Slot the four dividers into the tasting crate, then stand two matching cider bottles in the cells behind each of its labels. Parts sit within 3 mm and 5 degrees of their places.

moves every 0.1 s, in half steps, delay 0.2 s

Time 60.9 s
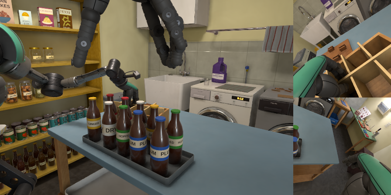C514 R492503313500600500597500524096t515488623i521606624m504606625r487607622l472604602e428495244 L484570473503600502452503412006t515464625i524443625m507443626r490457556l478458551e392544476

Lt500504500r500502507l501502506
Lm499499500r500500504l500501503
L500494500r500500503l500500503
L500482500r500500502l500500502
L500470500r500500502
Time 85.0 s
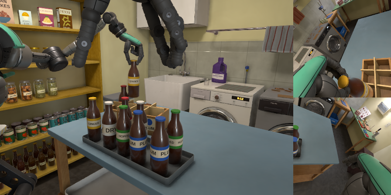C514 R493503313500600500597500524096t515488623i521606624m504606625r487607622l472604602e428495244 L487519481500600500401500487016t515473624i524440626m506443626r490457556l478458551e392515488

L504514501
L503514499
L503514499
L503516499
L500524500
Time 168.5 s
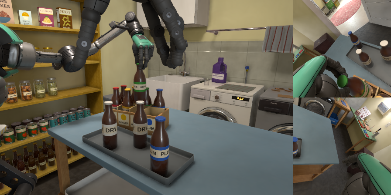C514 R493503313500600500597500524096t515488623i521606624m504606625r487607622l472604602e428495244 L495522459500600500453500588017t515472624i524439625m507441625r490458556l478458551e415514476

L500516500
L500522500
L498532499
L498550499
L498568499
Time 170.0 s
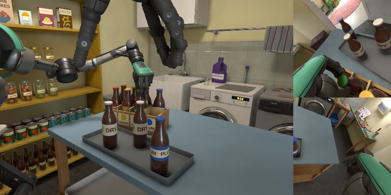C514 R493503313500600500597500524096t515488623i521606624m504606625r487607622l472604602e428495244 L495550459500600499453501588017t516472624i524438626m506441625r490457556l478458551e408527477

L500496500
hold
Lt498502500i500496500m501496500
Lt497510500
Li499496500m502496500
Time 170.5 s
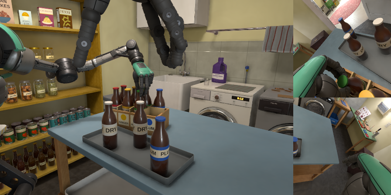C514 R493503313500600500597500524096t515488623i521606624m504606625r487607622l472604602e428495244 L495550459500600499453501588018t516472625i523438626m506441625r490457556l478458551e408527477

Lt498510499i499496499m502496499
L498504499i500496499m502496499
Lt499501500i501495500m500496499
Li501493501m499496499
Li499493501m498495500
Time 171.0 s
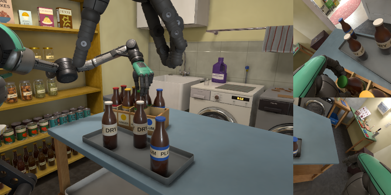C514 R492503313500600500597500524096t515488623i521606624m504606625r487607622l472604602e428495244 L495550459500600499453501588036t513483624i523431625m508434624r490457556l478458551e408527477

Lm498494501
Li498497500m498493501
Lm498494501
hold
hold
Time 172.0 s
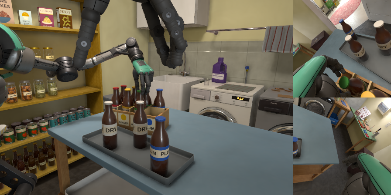C514 R492503313500600500597500524096t515488623i521606624m504606625r487607622l472604602e428495244 L495544457500600499453501588043t515482624i523424626m506424625r490459563l479460556e409524478

L517484404500496500500r500500502
L518496394500494500500r500500502
L520498394500494500500l500500501
L520496394500494500500r500501501
L518498394500494500500
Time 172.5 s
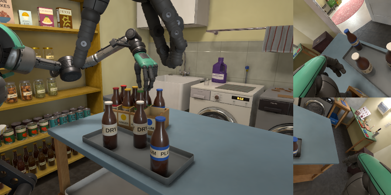C514 R492503313500600500597500524096t515488623i521606624m504606625r487607622l472604602e428495244 L499539433500600500449500586043t515482624i523424626m506424625r490459565l478460558e416525472

L518498394500492500500r500501501l501501501
L518500394
L520500394498494499500e539496457
L520500394498494499500e538492455
L520498394498492499500
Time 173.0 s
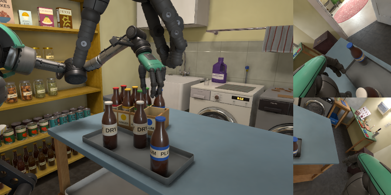C514 R492503313500600500597500524096t515488623i521606624m504606625r487607622l472604602e428495244 L504539405500600500444500583043t515482624i523424626m506424625r490460566l479461560e426526461

L518498396501494498500
L517500402500494500500
L515502414500494500500
L510510444
L503520474
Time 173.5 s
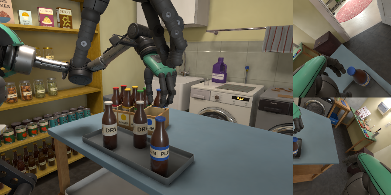C514 R492503313500600500597500524096t515488623i521606624m504606625r487607622l472604602e428495244 L509539379499600500439499579043t515482624i523424626m506424625r490460566l479461560e436523447

L500516494
hold
L500500500
hold
hold
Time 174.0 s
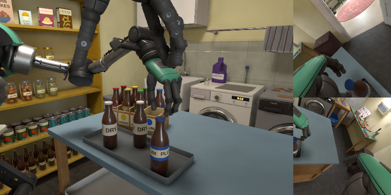C514 R492503313500600500597500524096t515488623i521606624m504606625r487607622l472604602e428495244 L510542376500600500439500579043t515482624i523424626m506424625r490460566l479461560e437524445

hold
L500510500
L500520500
L502530501
L502532501
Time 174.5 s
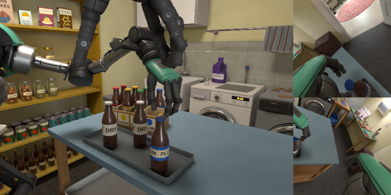C514 R492503313500600500597500524096t515488623i521606624m504606625r487607622l472604602e428495244 L510543376500600500439500579043t515482624i523424626m506424625r490460566l479461560e436526445

L500534500
L500528500
L500516500
hold
hold
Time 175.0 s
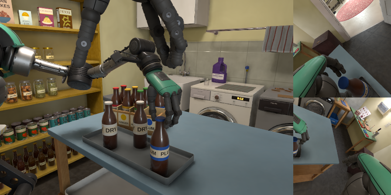C514 R492503313500600500597500524096t515488623i521606624m504606625r487607622l472604602e428495244 L510551375500600500439500579043t515482624i523424626m506424625r490460566l479461560e435529445

hold
Lt500495500i500506500m500505500
hold
Lt500495500i500506500m500505500
Lt500495500i500506500m500505500
Lt500496500i500506500m500505500
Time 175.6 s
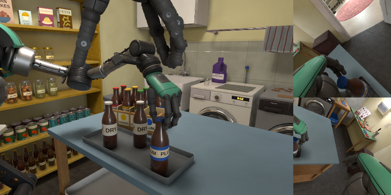C514 R492503313500600500597500524096t515488623i521606624m504606625r487607622l472604602e428495244 L510551375500600500439500579034t515478625i523430626m506429625r490460566l479461560e435529445

Lt500496500i500506500m500505500
Lt500495500i500506500m500505500
Lt500500499i500506500m500505500
Lt500501500i500506500m500505500
Li500501500m500505500
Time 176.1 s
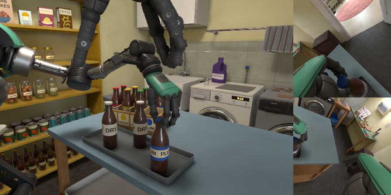C514 R492503313500600500597500524096t515488623i521606624m504606625r487607622l472604602e428495244 L510551376500600500439500579022t515475625i524439626m506437625r490460566l479461560e435529445

Li500500499m500505500
Lm500505500
Lt500497499i500502499m500501499
Lt501490498i499506499m500503498r500500499l500500499
Lt501484496i499508498m499505497r500500497l500500497
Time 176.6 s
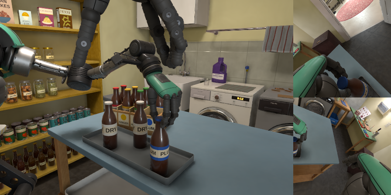C514 R492503313500600500597500524096t515488623i521606624m504606625r487607622l472604602e428495244 L510551375500600500439500579021t515476625i524439625m507441626r490460566l479461560e435529445

Lt501484496m499506497l501500497
Lr500500497
Lt501486497r500500497l501499497
hold
Lr500500497
Li499507498r500499497l500500498
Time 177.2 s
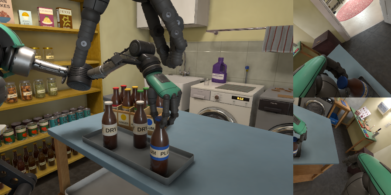C514 R492503313500600500597500524096t515488623i521606624m504606625r487607622l472604602e428495244 L510551376500600500439500579017t514474624i524441625m506442625r490460561l479460555e435529445

L500488500
L498468499r500499497l500500498
L500436500t502485496i498508497l500499498
L497404501t502484496i498509497m500507497r500499498
L497380507t502482495i498510497m500508497
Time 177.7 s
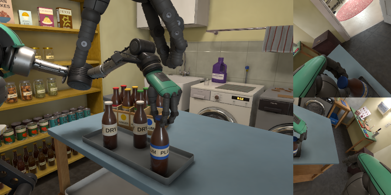C514 R493503313500600500597500524096t515488623i521606624m504606625r487607622l472604602e428495244 L510548376500600500439500579017t514473624i524441626m506441625r490459558l479460553e436527445

L496376516t502481494i498510496m500508496r500499499l500499499
L496384533r500499499e507436509
L496394550
L497406571
L496420586
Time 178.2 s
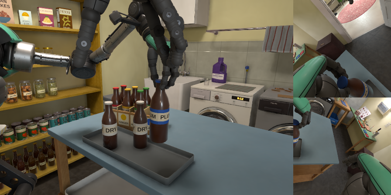C514 R493503313500600500597500524096t515488623i521606624m504606625r487607622l472604602e428496244 L510520380500600500439500579017t515473624i524441625m506441625r490458556l478458551e439511445

L495440599
L496458607
L496474614
L497486616501500498500
L497494616
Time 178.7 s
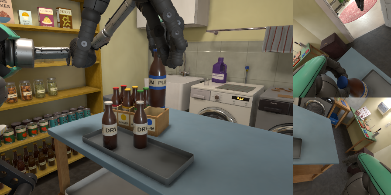C514 R493503313500600500597500524096t515488623i521606624m504606625r487607622l472604602e428496244 L509503408500600500439500579017t515473624i524441625m506441625r490458556l478458551e435505454

L495496616
L496496609
L495498600
L496504586e481488523
L497514571e482494521
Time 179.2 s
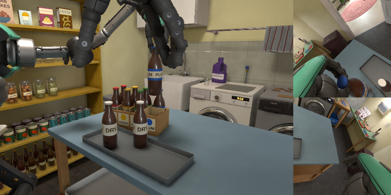C514 R493503313500600500597500524096t515488623i521606624m504606625r487607622l472604602e428496244 L509503437500600500439501579017t515473624i524441625m506441625r490458556l478458551e429504463

L499530555
L500546540
L499550525
L500546513
L499532504
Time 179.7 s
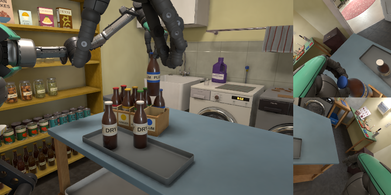C514 R493503313500600500597500524096t515488623i521606624m504606625r487607622l472604602e428496244 L509512450500600500439500579017t515473624i524441625m506441625r490458556l478458551e425507468

L498512499
hold
hold
hold
hold
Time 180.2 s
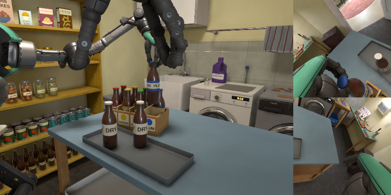C514 R493503313500600500597500524096t515488623i521606624m504606625r487607622l472604602e428496244 L509518451500600500439500579017t515473624i524441625m506441625r490458556l478458551e424510469

L498502499t502482495i498511496r499499500
L499510497
L499514497
L501514498
L501512498
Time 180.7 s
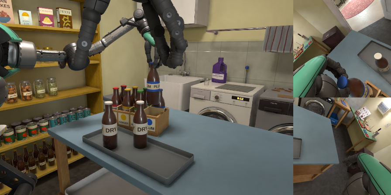C514 R493503313500600500597500524096t515488623i521606624m504606625r487607622l472604602e428496244 L509520451500600500439500579017t515473624i524441625m506441625r490457556l478458551e424511469

L501514498
L499514497
L499516497
L498522499
L498532499
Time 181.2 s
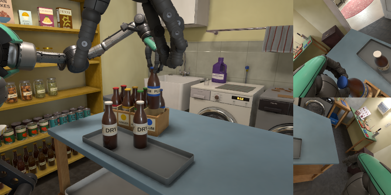C514 R493503313500600500597500524096t515488623i521606624m504606625r487607622l472604602e428496244 L509525451500600500439500579017t515473624i524441625m506441625r490457556l478458551e423514469

L498550499
L497568501
L497576501
L497568501
L498550499
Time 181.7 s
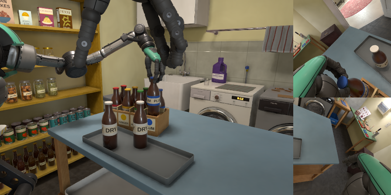C514 R493503313500600500597500524096t515488623i521606624m504606625r487607622l472604602e428496244 L509538451500600500439500579017t515473624i524441625m506441625r490457556l478458551e419522471

L498530499
L498516499e492504504
L498508499e494500504
L498504499e497500503
L498502499
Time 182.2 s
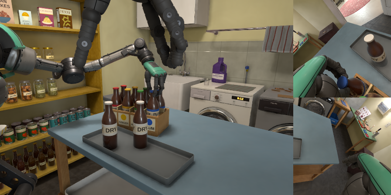C514 R493503313500600500597500524096t515488623i521606624m504606625r487607622l472604602e428496244 L509549451500600500439500579017t515473624i524441625m506441625r490457556l478458551e417526471

Lt503482495i497512496m500507497
hold
hold
L500494500
L500490500
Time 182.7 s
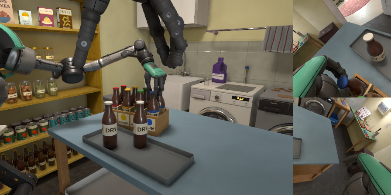C514 R492503313500600500597500524096t515488623i521606624m504606625r487607622l472604602e428496244 L509550451500600500439500579017t515473624i523441626m507442625r490457556l478458551e417526471

hold
hold
L497494497500500500500
hold
L498498499
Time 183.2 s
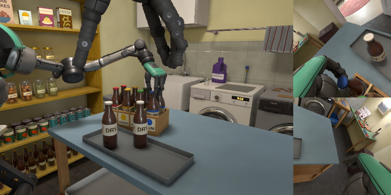C514 R493503313500600500597500524096t515488623i521606624m504606625r487607622l472604602e428496244 L509549451500600500439500579017t515473624i523441626m507441625r490457556l478458551e417526471

L500502500
hold
hold
hold
Lt497511500i500496500m501496500
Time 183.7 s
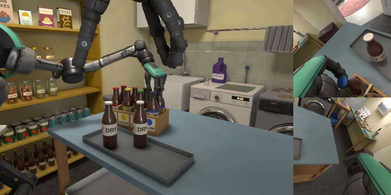C514 R492503313500600500597500524096t515488623i521606624m504606625r487607622l472604602e428496244 L509550451500600500439500579017t515473624i523441626m507442625r490457556l478458551e417526471

Lt497512500i499496500
Lt497514500
L498502499t498510500i499496500m501496500
Lt500501500i499496500m499496500
Lt500496500i499496500
Li499496500m498496500
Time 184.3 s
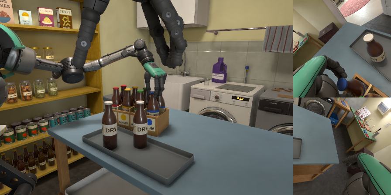C514 R492503313500600500597500524096t515488623i521606624m504606625r487607622l472604602e428496244 L509550450500600500439500579037t512488624i522436625m508436625r490457556l478458551e417526471

Li499496500m498495500
Li499496500m498495500
Lt500499500i500495500m498495500
Li500495500m499494500
Li500495500m499494500
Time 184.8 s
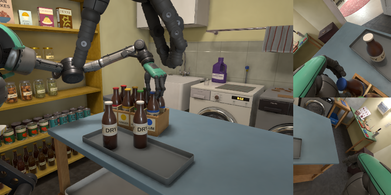C514 R492503313500600500597500524096t515488623i521606624m504606625r487607622l472604602e428496244 L509550451500600500439500579038t512483624i521430626m505430625r490457556l478458551e417526471

L500496500t502500500i503496500m502497500r500502507l501502507
L500482500t502502500i503495500m502496500
L499462502
L497434503t501502500
L493414508r500500502l500500502
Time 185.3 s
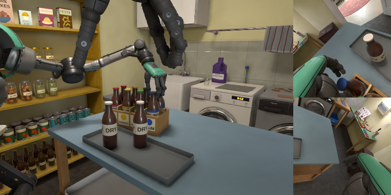C514 R492503313500600500597500524096t515488623i521606624m504606625r487607622l472604602e428496244 L509548451500600500439500579045t514483624i524423626m506423625r490459562l479460557e418525471

L484410526
L474418546r500500502
L464434568
L458448578r500501501
L457460582
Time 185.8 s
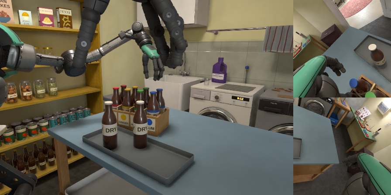C514 R492503313500600500597500524096t515488623i521606624m504606625r487607622l472604602e428496244 L504526460500600500439500579048t515484624i524421626m506421625r490459565l478461559e418515473

L459464576
L468472558
L480482537
L492492516
hold
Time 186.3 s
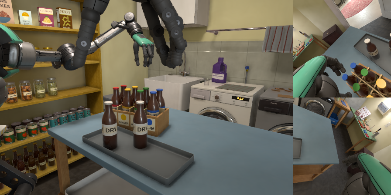C514 R492503313500600500597500524096t515488623i521606624m504606625r487607622l472604602e428496244 L495518476500600500439501579048t515484624i524421626m506421625r490460566l478461559e414510478

L500500500
hold
hold
hold
hold
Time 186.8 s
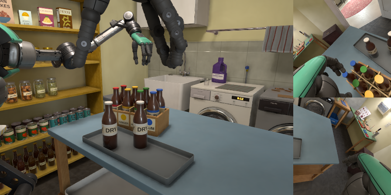C514 R492503313500600500597500524096t515488623i521606624m504606625r487607622l472604602e428496244 L494517477500600500439500579048t515484624i524421626m506421625r490460566l478461559e414510478

hold
hold
hold
hold
hold
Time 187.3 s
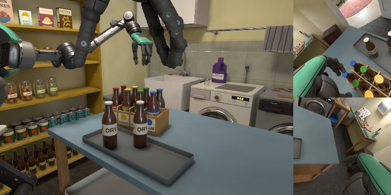C514 R492503313500600500597500524096t515488623i521606624m504606625r487607622l472604602e428496244 L494517477500600500439500579048t515484624i524421626m506421625r490460566l478461559e414510478

done
